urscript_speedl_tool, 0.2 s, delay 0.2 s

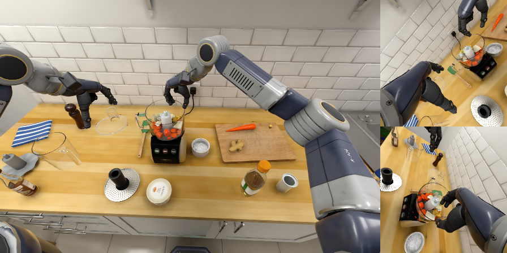R -45 358 464, 0 100 0, -87 0 49, 40, tips 15 19 124, 24 75 125, 6 74 125, -10 40 66, -22 39 60. L -282 320 370, 0 100 1, -29 0 -96, 96, tips 15 12 123, 23 -106 124, 6 -106 125, -10 -40 66, -21 -39 60. Base. Head 2 46. Camera 655, 0 72 69, 100 0 0

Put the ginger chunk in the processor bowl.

speedl(in_tool([-0.218, -0.156, 0.046, -0.03, 0.00, 0.72]), a=5) # right
rq_move(148) # right
set_thumb([0.000, 0.000, 0.000]) # right
set_index([0.000, 0.000, 0.000]) # right
set_middle([0.000, 0.000, 0.000]) # right
set_ring([0.000, 0.000, 0.000]) # right
set_little([0.000, 0.000, 0.000]) # right
speedl(in_tool([-0.002, 0.002, 0.000, 0.00, 0.00, 0.00]), a=5) # left
rq_move(0) # left
set_thumb([0.000, 0.000, 0.000]) # left
set_index([0.000, 0.000, 0.000]) # left
set_middle([0.000, 0.000, 0.000]) # left
set_ring([0.000, 0.000, 0.000]) # left
set_little([0.000, 0.000, 0.000]) # left
set_base([0.000, 0.000, 0.00])
set_head([0.00, 0.00])
